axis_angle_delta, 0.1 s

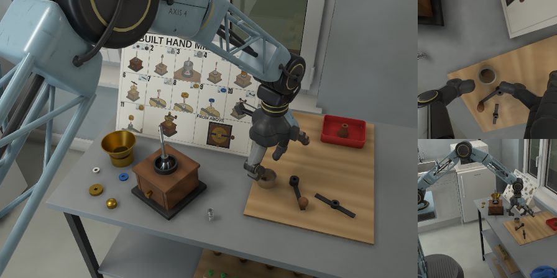R 799 -230 69, 0 0 -100, 94 -35 0, 47, tips 0 -36 157, 30 125 157, 0 34 160, -30 124 157. Base. Camera 107 -351 769, 70 28 -66, 35 -94 -3

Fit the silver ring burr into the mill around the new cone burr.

position: 0.0 0.0 -0.1; gripper: 4.7; thumb: 0.0 0.0 0.0; index: 0.0 0.0 0.0; middle: 0.0 0.1 0.0; ring: 0.0 -0.1 0.1
base: 0.0 0.0 0.0
